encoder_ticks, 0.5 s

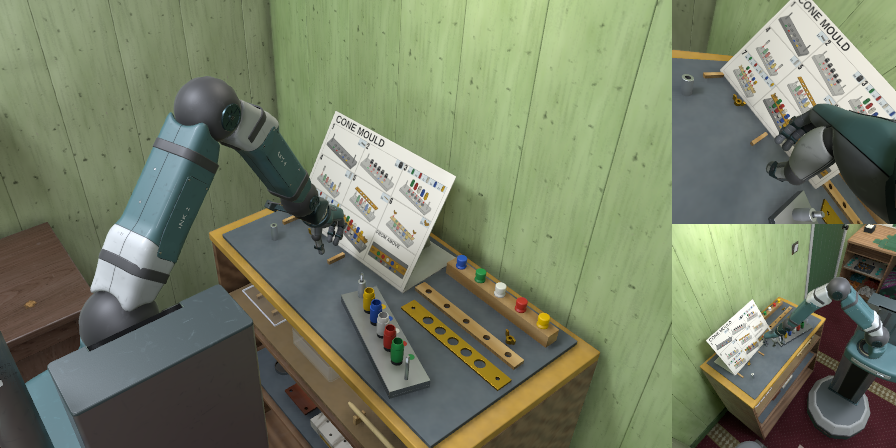R joints 70 38 111 -7 3, 272 -529 976, 4 0 -100, 30 -95 1, 28, tips 15 25 124, 24 69 126, 7 68 125. Torso joints 740. Base. Camera -685 149 1918, 64 -47 -60, -60 -80 -1
2843,2483,3312,1969,2087,28,15,25,124,24,69,126,7,68,125,740,0,0,2048

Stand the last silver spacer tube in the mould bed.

2708,2565,3178,2024,2063,28,15,25,124,25,69,126,7,68,125,740,0,0,2048
